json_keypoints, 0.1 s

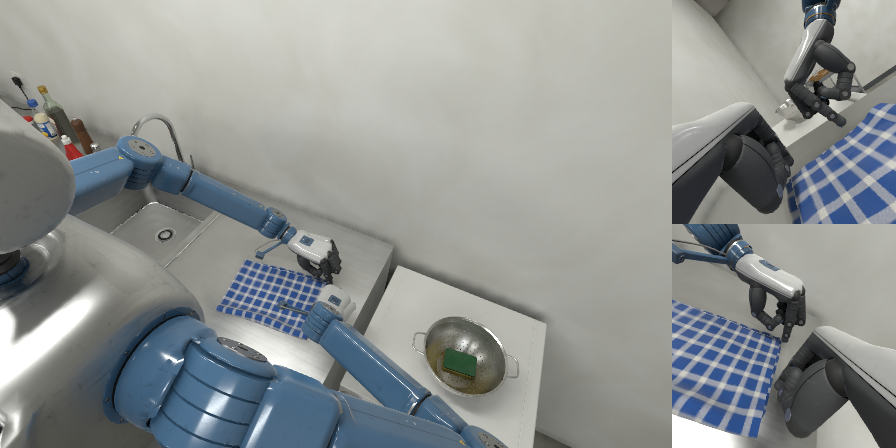R 529 -153 98, 3 22 -98, 100 0 3, 0, tips 30 62 114, 24 68 177, 9 62 106, -14 57 94, -31 55 85. L 659 -117 101, -1 -50 -87, 0 87 -50, 0, tips 30 -63 114, 25 -68 177, 9 -62 105, -15 -58 94, -31 -55 85. Camera -10 -437 1149, 63 29 -72, 45 -89 3
{"right": {"points": [525.5, -179.4, 214.7, 519.5, -153.5, 97.3, 539.5, -153.5, 98.0], "thumb": [30.0, 62.4, 114.0], "index": [24.5, 67.6, 176.7], "middle": [8.9, 61.6, 105.6], "ring": [-14.0, 56.8, 94.1], "little": [-31.4, 54.9, 85.2]}, "left": {"points": [659.7, -56.9, 205.0, 658.7, -108.2, 96.1, 658.8, -125.5, 106.1], "thumb": [30.0, -62.8, 114.0], "index": [24.7, -67.8, 176.7], "middle": [8.6, -61.7, 105.3], "ring": [-14.6, -57.5, 94.4], "little": [-31.2, -54.9, 84.6]}}

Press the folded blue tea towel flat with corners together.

{"right": {"points": [525.7, -179.5, 214.5, 519.7, -153.6, 97.0, 539.7, -153.6, 97.7], "thumb": [29.6, 63.0, 113.9], "index": [24.9, 67.3, 176.9], "middle": [8.8, 61.3, 106.3], "ring": [-14.2, 56.5, 94.5], "little": [-31.5, 55.0, 85.2]}, "left": {"points": [659.8, -57.1, 204.8, 658.8, -108.3, 95.8, 658.9, -126.1, 106.0], "thumb": [30.6, -62.6, 114.3], "index": [24.7, -66.9, 176.3], "ring": [-14.6, -57.6, 94.3], "little": [-31.0, -54.9, 84.5]}}
